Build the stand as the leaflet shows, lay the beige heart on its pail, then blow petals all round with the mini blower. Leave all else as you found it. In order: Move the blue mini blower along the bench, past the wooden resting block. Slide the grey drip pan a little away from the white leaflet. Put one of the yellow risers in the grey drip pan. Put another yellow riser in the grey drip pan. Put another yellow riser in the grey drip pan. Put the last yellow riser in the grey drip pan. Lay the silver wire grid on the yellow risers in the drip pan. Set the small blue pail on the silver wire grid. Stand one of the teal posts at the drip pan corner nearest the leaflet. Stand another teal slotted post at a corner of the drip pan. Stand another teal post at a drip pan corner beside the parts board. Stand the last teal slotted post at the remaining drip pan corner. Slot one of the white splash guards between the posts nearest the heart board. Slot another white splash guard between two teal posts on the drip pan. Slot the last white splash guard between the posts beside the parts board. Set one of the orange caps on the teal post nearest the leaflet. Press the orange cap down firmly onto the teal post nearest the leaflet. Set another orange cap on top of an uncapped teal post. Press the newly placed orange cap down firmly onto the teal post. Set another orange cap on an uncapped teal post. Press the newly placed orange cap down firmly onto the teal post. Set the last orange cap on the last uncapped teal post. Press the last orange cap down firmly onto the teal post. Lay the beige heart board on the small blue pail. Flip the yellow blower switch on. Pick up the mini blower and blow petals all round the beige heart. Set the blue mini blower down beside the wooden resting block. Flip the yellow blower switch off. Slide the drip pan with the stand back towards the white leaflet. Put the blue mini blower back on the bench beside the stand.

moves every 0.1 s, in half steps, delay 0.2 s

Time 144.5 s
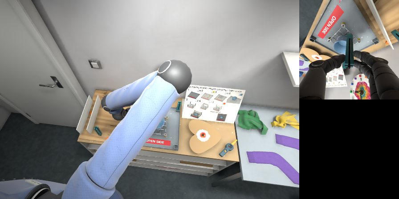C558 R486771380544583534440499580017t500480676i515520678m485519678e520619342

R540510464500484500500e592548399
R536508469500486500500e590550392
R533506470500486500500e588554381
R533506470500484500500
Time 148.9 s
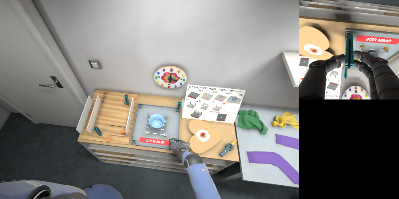C558 R546791343505583556400499510017t500480676i515520678m485519678e564673198

hold
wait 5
R498498499
R499498497
hold
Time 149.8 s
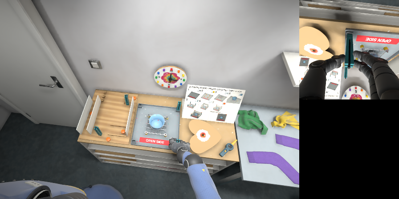C558 R546791343505583556400499510017t500480676i515520678m485519678e564673198

hold
R498502499
R498506499
R497508498e504490512
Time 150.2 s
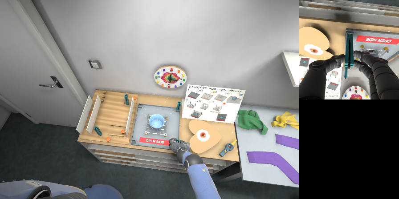C558 R546791343505583556400499510017t500480676i515520678m485519678e564673198

R497508498e505484513
R498508499e506486509
R498508499e504494508
R497506498e503494509
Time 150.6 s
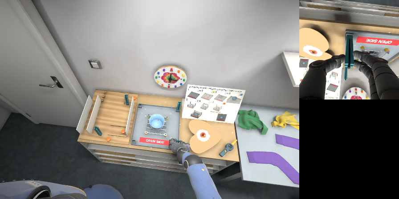C558 R546793343505583556400499510017t500480676i515520678m485519678e565671200

R497506498e503494509
R498508499e505492511
R498508499e504494512
R497506498e504492512
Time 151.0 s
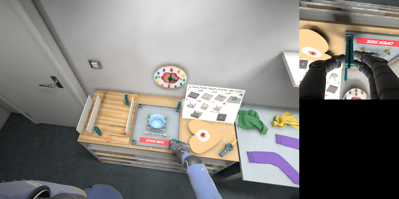C558 R546795343505583556400499510017t500480676i515520678m485519678e565669202

R497508498
R497508501
R498496499
hold
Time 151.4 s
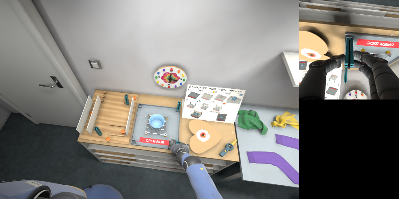C558 R546798343505583556400499510017t500480676i515520678m485519677e566668205

hold
hold
R497496498
hold
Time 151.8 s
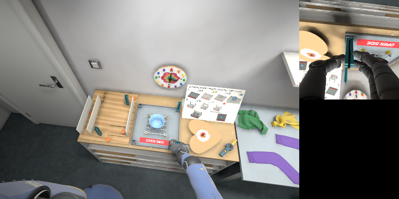C558 R546798343505583556400499510017t500480676i515520678m485519677e566668205

Rt500520492i500481492m500483494
Rt500510497i500491497m500492498
Rt500499500i500500501m500501500
Rt500499500i500502500m500502500
Rt500498500i500503500m500503500
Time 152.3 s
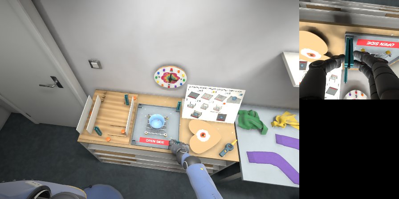C558 R546798343505583556400499510019t500478676i515521678m485520678e566668205

Rt500497499i500504499m500503499
Rt500495500i500505500m500505500
Rt500495500
hold
Rm500502500
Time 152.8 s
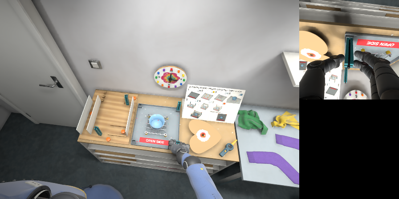C558 R546798343505583556400499510027t500475676i515525678m485524677e566668205

hold
hold
R498470499
R497442501i500499500
R489416505i500501500
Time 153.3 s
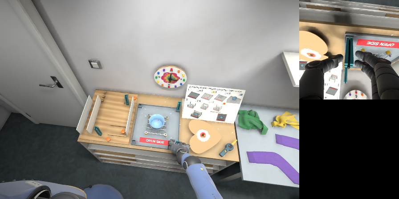C558 R546798343505583556400499510033t500471676i515527678m485527678e566668205

R480406515i500501500e493502478
R452432545i500501500e508508530
R427470574
R412494592
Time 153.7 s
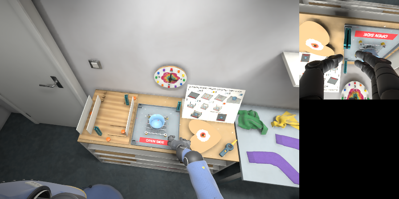C558 R543780346505583556401499510033t500471676i515527678m485527678e564667199

R404500596500498500500i500499500
R401500597
R402498592
R401498590501498498500
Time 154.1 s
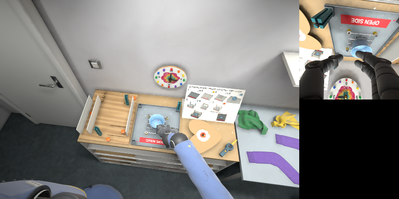C558 R524779365504583556400499509033t500471676i515527678m485527678e570668224

R404498589e492496652
R406500590500498500500
R405498595
R403500591
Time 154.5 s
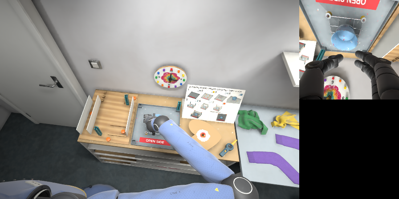C558 R503780386504583556400499508033t500471676i515527678m485527678e570668258

R403498591500498500500e454498643
R403500591e447494643
R405498592e440498636
R403498594501498498500e432504626
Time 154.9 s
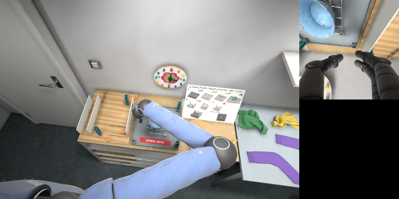C558 R482781407503583556400499507033t500471676i515527678m485527678e562667293

R405496592
R406500586
R415504577e429508595
R440508555e446508564
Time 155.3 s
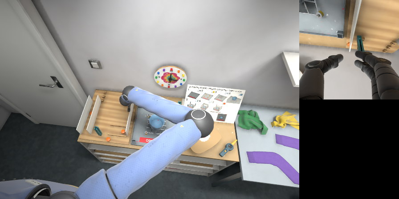C558 R461781428503583556400500506033t500471676i515527678m485527678e547666322

R469512527e474512531
R490510508500498500500e494512508
Re501508498
R499496497
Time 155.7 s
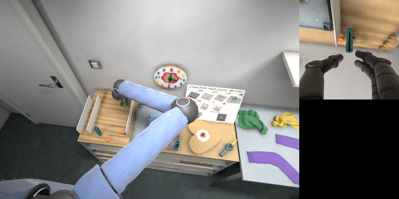C558 R450784438503583556400500506033t500471676i515527678m485527678e534668337

hold
hold
R498512499
R501530498501500498500
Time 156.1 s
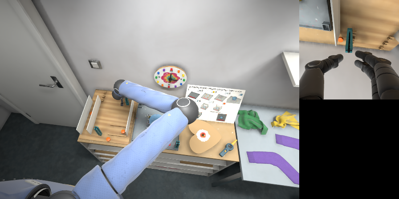C558 R450784438503583556400500505033t500471676i515527678m485527678e534669337

R501540498
R499542497t500503500i500496500m500497500
R497536498t500504500i500495500m500496500
R498528496i500495500m500496500e493516503
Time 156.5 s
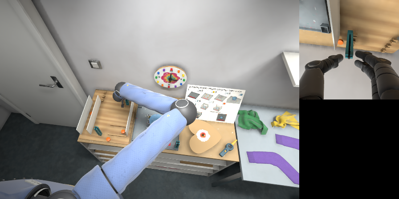C558 R451791439503583556400500505033t500471676i515527678m485527678e534672338

R497514498t500504500i500495500m500496500
Rt500504500i500495500m500496500
Rt500504500i500495500m500496500
Rt500499500i500500499m500496500
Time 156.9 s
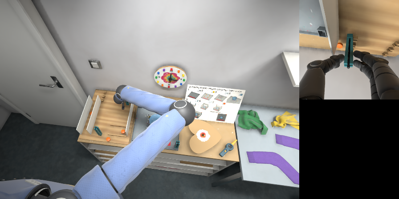C558 R451797438503583556400500505023t500476676i515521678m485522678e533676338

Rt500504498i500496498m500498499
Rt500514495i500489496m500492497
Rt500522491i500483494m500486494
Rt500523490i500481493m500483493
hold
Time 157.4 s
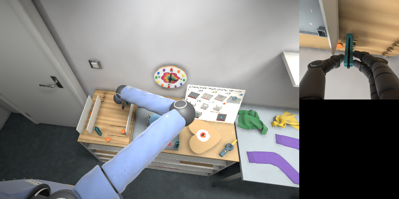C558 R451797438503583556400500505019t500478676i515519678m485520678e533676338

hold
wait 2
R499496497
hold
hold
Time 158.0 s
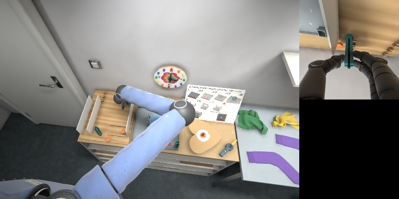C558 R450797438503583556400500505017t500479675i515519678m485520677e533676338

hold
R497472498
R497444498
R499414497e513456492
R499396497500498500500e514446487
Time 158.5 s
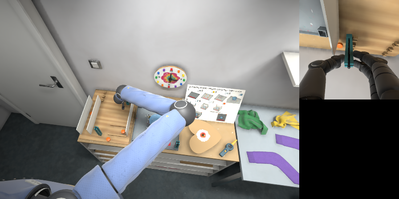C558 R451796438503583556400500505017t500479675i515519678m485520677e533675338

R503392499500492500500e522446479
R509406497498484499500e529456469
R521428495498472499500e541466448
R529454493497458501500
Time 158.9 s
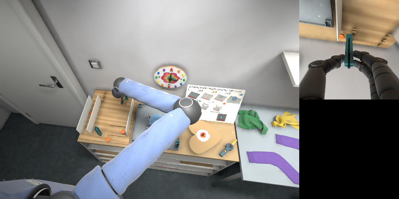C558 R451775438501582557400500502017t500479675i515519678m485520677e537664335

R538474495499446502500
R543492494499438502500
R546500493499434502500
R546502493501432503500e525498457
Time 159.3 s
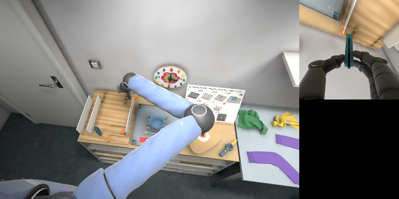C558 R457764437485583553404500473017t500479675i515519678m485520677e547659321

R545502495501430503500
R545500495499430502500
R545504495499434502500
R542512495499438502500
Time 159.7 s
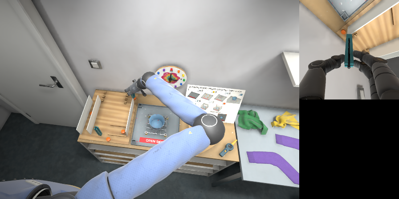C558 R467765436460583539430499429017t500479675i515519678m485520677e552658312

R535526495500446500500
R525546495498458499500e462498559
R517566497498474499500
R508576498498484499500
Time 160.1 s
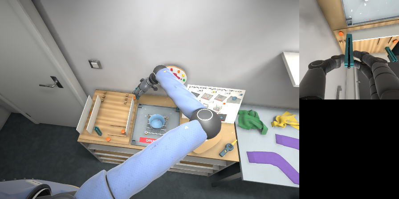C558 R476768434446583516469499405017t500479675i515519678m485520677e549656319

R503568495
R498548496501498498500
R498522496
hold
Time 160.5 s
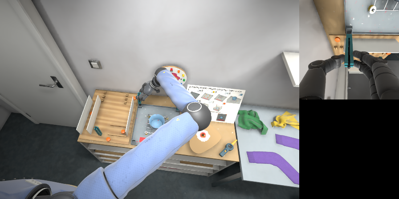C558 R479784434444583507483497401017t500479675i515519678m485520677e543661327

hold
hold
hold
hold
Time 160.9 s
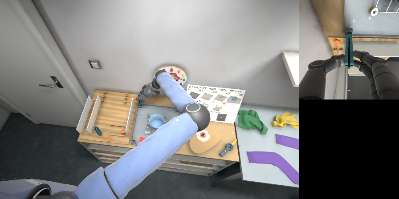C558 R479787434445583507483498401017t500479675i515519678m485520677e543663327

hold
R498502499
R498508499
R498510499
R498508499
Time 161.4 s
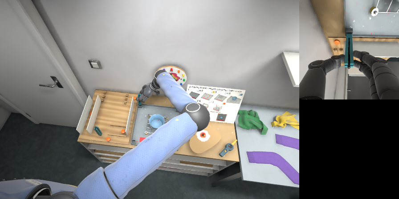C558 R479788434445583508483498401017t500479675i515519678m485520677e543663328

R498504499
hold
hold
hold
